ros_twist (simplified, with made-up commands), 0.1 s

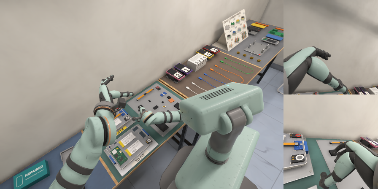R 529 -137 59, 43 15 -89, 55 -83 13, 37, tips 13 5 95, 13 73 96, 5 36 62. L 392 46 563, 7 -93 -37, -97 2 -24, 81, tips 13 10 103, 18 -89 104, 3 -89 105. Base. Camera 58 286 942, 48 -49 -73, -76 -64 -7

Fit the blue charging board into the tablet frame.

right_twist: {linear: {x: -0.004, y: -0.232, z: 0.005}, angular: {x: 0.05, y: -0.05, z: -0.51}}
right_gripper: {position: 0.038}
right_thumb: {thumb_x: 0.000, thumb_y: 0.000, thumb_z: 0.000}
right_index: {index_x: 0.000, index_y: 0.000, index_z: 0.000}
right_middle: {middle_x: 0.000, middle_y: 0.000, middle_z: 0.000}
left_twist: {linear: {x: 0.000, y: 0.000, z: 0.000}, angular: {x: 0.00, y: 0.00, z: 0.00}}
left_gripper: {position: 0.081}
left_thumb: {thumb_x: 0.000, thumb_y: 0.000, thumb_z: 0.000}
left_index: {index_x: 0.000, index_y: 0.000, index_z: 0.000}
left_middle: {middle_x: 0.000, middle_y: 0.000, middle_z: 0.000}
cmd_vel: {linear: {x: 0.000, y: 0.000}, angular: {z: 0.00}}
